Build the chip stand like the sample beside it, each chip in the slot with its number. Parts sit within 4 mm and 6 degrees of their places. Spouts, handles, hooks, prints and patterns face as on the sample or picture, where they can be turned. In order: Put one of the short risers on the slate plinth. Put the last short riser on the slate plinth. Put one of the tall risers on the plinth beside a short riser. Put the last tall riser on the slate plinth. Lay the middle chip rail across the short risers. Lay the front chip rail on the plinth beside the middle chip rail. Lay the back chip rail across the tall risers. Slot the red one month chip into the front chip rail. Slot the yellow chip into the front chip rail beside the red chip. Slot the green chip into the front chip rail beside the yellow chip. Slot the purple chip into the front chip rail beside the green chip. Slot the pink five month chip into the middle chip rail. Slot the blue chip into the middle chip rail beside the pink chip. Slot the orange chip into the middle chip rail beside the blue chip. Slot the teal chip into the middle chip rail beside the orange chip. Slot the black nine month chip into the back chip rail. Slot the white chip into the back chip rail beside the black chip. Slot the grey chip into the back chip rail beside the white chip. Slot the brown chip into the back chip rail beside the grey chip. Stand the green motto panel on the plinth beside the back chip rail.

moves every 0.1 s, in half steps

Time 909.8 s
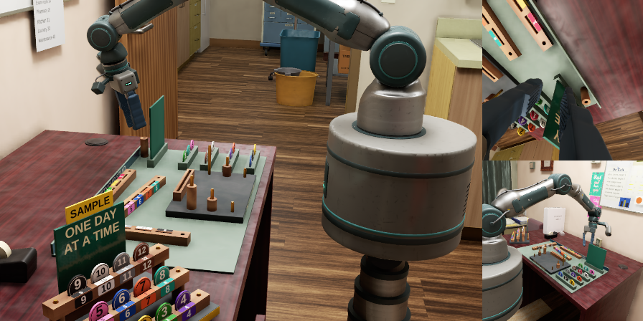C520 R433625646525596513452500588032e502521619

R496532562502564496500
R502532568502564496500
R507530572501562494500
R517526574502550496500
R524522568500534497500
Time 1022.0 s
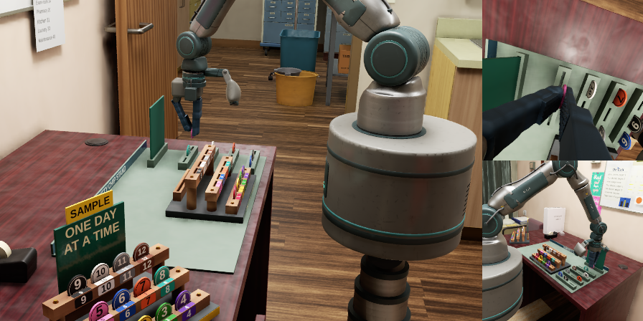C520 R471635669500600500599500487002e524499640

R520428420
R523444404
R523460396
R525470392
R526478389
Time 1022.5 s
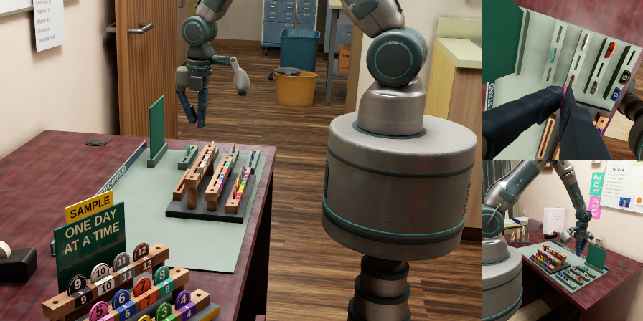C520 R477624645500600501599500487002e532485624

R526482389
R526488389
R526492389
R526496389
R526500389
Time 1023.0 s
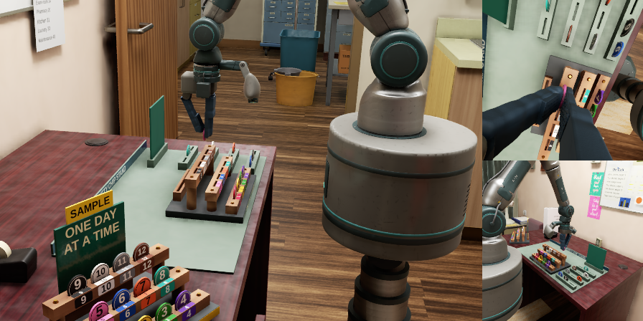C520 R483621617500600501599500487002e536478609

R526504389
R526506389
R527512390
R527520393
R523530401
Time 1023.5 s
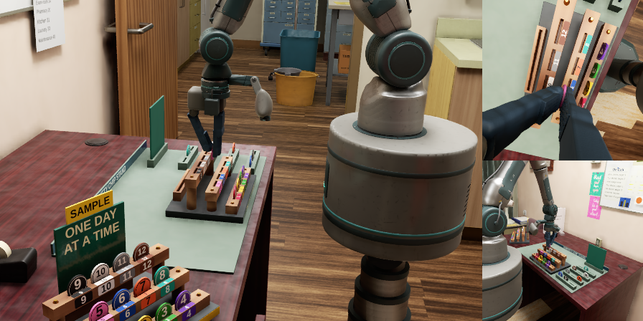C520 R489625590500600501599500487002e537477595

R518538418
R514540447
R507534474
R502518493
hold
